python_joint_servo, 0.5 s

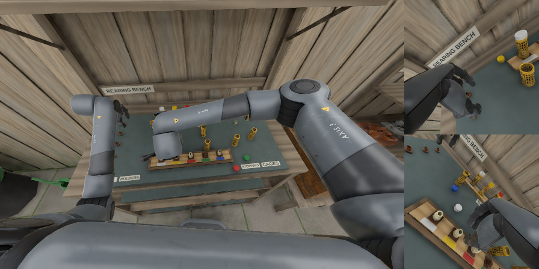R joints 87 20 -87 99 -132 78 -91, 420 138 100, 1 -9 -100, 97 25 -2, 21, tips 16 28 124, 25 65 124, 6 66 125, -13 42 59. L joints 12 20 13 105 15 -83 8, 569 424 116, 0 -1 -100, -98 -22 0, 25, tips 17 -20 124, 26 -79 125, 6 -44 75, -13 -40 66. Torso joints 734. Base. Head 3 53. Camera 124 5 621, 60 3 -80, 5 -100 0
right.servo_j([1.511, 0.342, -1.518, 1.734, -2.307, 1.369, -1.584])
right.gripper.move(0.021)
right.move_thumb(0.016, 0.028, 0.124)
right.move_index(0.025, 0.065, 0.124)
right.move_middle(0.006, 0.066, 0.125)
right.move_ring(-0.013, 0.042, 0.059)
left.servo_j([0.208, 0.357, 0.227, 1.829, 0.261, -1.454, 0.133])
left.gripper.move(0.025)
left.move_thumb(0.017, -0.020, 0.124)
left.move_index(0.026, -0.079, 0.125)
left.move_middle(0.006, -0.044, 0.075)
left.move_ring(-0.013, -0.040, 0.066)
torso.move(0.734)
base.move(0.000, 0.000, 0.000)
head.move(0.054, 0.924)

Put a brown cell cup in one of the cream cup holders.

right.servo_j([1.485, 0.774, -1.552, 1.946, -2.278, 1.077, -1.791])
right.gripper.move(0.034)
right.move_thumb(0.016, 0.022, 0.124)
right.move_index(0.026, 0.072, 0.125)
right.move_middle(0.006, 0.072, 0.125)
right.move_ring(-0.013, 0.040, 0.066)
left.servo_j([0.353, 0.452, 0.258, 1.446, 0.323, -1.252, 0.055])
left.gripper.move(0.013)
left.move_thumb(0.018, -0.025, 0.123)
left.move_index(0.025, -0.065, 0.125)
head.move(0.057, 0.924)
